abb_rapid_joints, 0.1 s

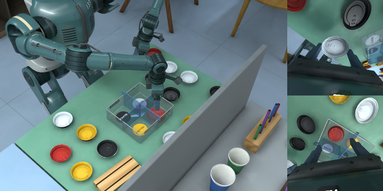R joints 104 -1 -117 64 -63 70 17, 524 38 899, 1 4 -100, 65 -76 -3, 92. L joints 91 71 -105 137 -86 66 -73, 284 184 868, -10 -33 -94, 70 -69 17, 83. Torso joints 344. Base. Camera 1116 -803 2072, -41 52 -75, 76 65 3
T_ROB_R: MoveAbsJ [104.5,-0.8,-117.2,64.4,-63.1,70.4,17.1], vmax, fine, tool0;
T_ROB_R: g_MoveTo 91.6;
T_ROB_L: MoveAbsJ [91.1,70.7,-104.6,136.9,-85.7,65.7,-73.4], vmax, fine, tool0;
T_ROB_L: g_MoveTo 82.6;
Set_torso [343.5];
Set_base [0.0,0.0,0.0];

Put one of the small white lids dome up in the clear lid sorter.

T_ROB_R: MoveAbsJ [106.9,10.8,-112.4,76.7,-61.5,63.5,16.7], vmax, fine, tool0;
T_ROB_L: MoveAbsJ [89.0,70.1,-101.6,131.7,-74.9,56.8,-83.4], vmax, fine, tool0;
T_ROB_L: g_MoveTo 80.7;
Set_base [-0.1,0.0,0.0];
